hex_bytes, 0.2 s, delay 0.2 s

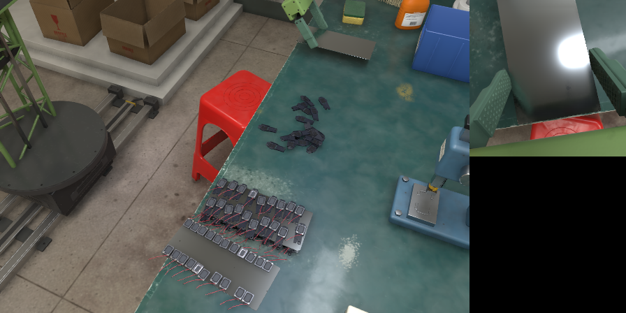R 242 640 1013, 56 79 -24, -40 0 -92, 92. Base. Camera 695, 0 76 65, 100 0 0

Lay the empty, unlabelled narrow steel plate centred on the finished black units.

8008008008008008003B9800800800
